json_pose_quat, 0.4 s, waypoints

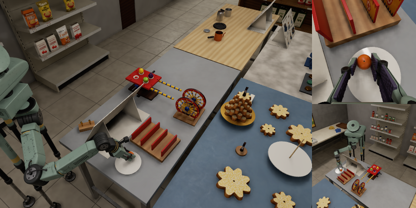R 818 -56 37, 40 33 -86, 64 -77 0, 35. Base. Camera 1090 -729 1140, -12 70 -70, 99 17 0
{"arm": {"position": [0.818, -0.056, 0.037], "rotation": [0.090, -0.906, -0.329, -0.251], "gripper": 0.035}, "base": [0.000, 0.000, 0.000]}

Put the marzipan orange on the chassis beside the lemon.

{"arm": {"position": [0.827, -0.031, 0.156], "rotation": [0.045, -0.910, -0.329, -0.248], "gripper": 0.034}}
